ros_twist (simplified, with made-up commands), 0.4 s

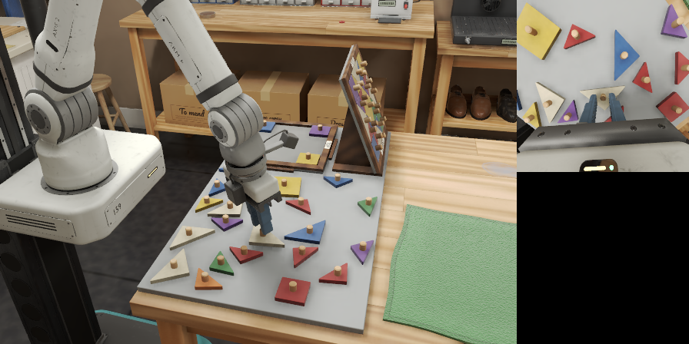R 505 -66 949, 11 13 -99, 78 -63 1, 22. Base. Camera 752 -755 1504, -29 80 -52, 95 31 -5

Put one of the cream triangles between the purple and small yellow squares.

twist: {linear: {x: 0.001, y: 0.000, z: -0.023}, angular: {x: 0.00, y: 0.00, z: 0.00}}
gripper: {position: 0.022}
cmd_vel: {linear: {x: 0.000, y: 0.000}, angular: {z: 0.000}}
